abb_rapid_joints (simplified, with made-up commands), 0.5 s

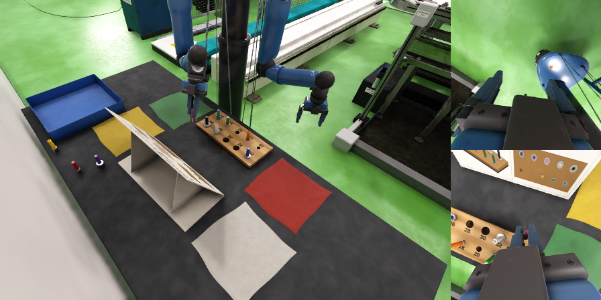R joints -30 -4 130 -15 -103 27, 433 -76 137, 45 -3 -89, -6 -100 0, 14. L joints 53 -10 121 0 -111 -53, 250 440 32, 0 0 -100, 0 -100 0, 94. Torso joints 725. Base. Camera 1181 192 786, -65 -11 -75, -20 98 3
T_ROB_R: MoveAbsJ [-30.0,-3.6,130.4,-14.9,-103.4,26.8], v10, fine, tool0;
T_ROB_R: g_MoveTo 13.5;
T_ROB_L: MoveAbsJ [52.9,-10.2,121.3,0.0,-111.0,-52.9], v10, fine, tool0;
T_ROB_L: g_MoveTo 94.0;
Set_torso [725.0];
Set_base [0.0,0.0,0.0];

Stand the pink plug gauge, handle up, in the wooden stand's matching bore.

T_ROB_R: MoveAbsJ [-43.0,8.5,116.2,-18.8,-103.5,36.2], v300, fine, tool0;
T_ROB_R: g_MoveTo 0.4;
